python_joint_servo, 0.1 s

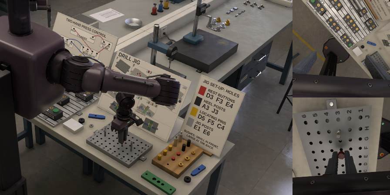R joints 75 57 -109 112 -62 -20 57, 362 -235 60, 0 0 -100, -100 9 0, 14. L joints 166 49 -136 124 -83 45 -172, 367 249 454, 0 0 -100, 64 -77 0, 110. Torso joints 876. Base. Camera -858 -992 1274, 73 39 -57, 52 -85 8
right.servo_j([1.301, 0.986, -1.908, 1.953, -1.090, -0.343, 0.996])
right.gripper.move(0.014)
left.servo_j([2.896, 0.851, -2.376, 2.161, -1.451, 0.793, -3.003])
left.gripper.move(0.110)
torso.move(0.876)
base.move(0.000, 0.000, 0.000)

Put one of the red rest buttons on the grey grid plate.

right.servo_j([1.290, 0.985, -1.912, 1.938, -1.075, -0.346, 0.981])
right.gripper.move(0.007)
